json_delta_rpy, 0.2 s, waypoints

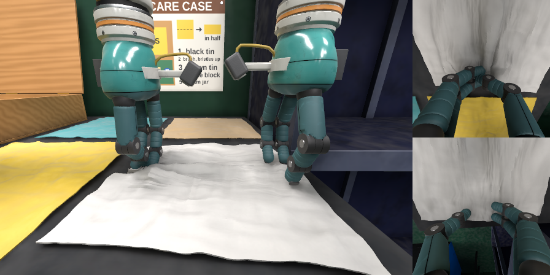R 386 -104 25, 1 1 -100, 100 -3 1, 36, tips 0 -28 146, 12 26 147, -12 26 147. L 399 88 17, 1 0 -100, -100 3 -2, 0, tips 0 -3 140, 12 0 144, -12 1 144. Base. Head 0 17. Camera 181 0 120, 96 0 -29, 0 -100 0

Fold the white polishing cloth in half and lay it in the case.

{"right": {"position": {"x": -0.1, "y": 0.0, "z": -4.0}, "rotation": {"roll": 0.0, "pitch": 0.4, "yaw": 0.0}, "grip": 0.36, "thumb": {"thumb_x": 0.0, "thumb_y": -3.9, "thumb_z": 0.0}, "index": {"index_x": 0.0, "index_y": 5.0, "index_z": 0.0}, "middle": {"middle_x": 0.0, "middle_y": 5.0, "middle_z": 0.0}}, "left": {"position": {"x": -0.1, "y": -0.4, "z": -0.5}, "rotation": {"roll": 0.0, "pitch": 0.4, "yaw": 0.5}, "thumb": {"thumb_x": 0.0, "thumb_y": -17.9, "thumb_z": -12.4}, "index": {"index_x": 0.0, "index_y": 17.8, "index_z": -10.2}, "middle": {"middle_x": 0.0, "middle_y": 16.8, "middle_z": -10.3}}, "base": {"forward": 0.5, "left": 0.7, "turn_left": 0.0}, "head": {"pan": 0.1, "tilt": -0.1}}
